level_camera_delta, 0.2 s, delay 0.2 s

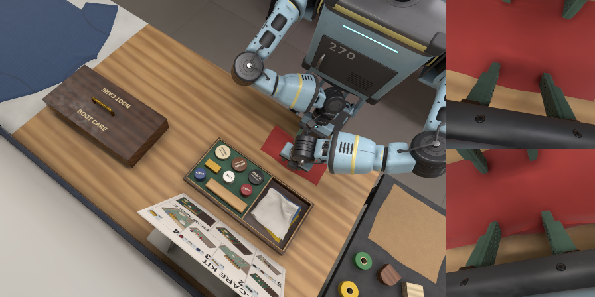R 363 946 460, -24 90 -37, -83 0 56, 55. L 313 949 384, 11 98 17, 83 0 -55, 54. Base. Camera 969, 5 91 42, 100 -6 0

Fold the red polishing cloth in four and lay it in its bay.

R500502499500500500500 L500503500500500500500 B500500500
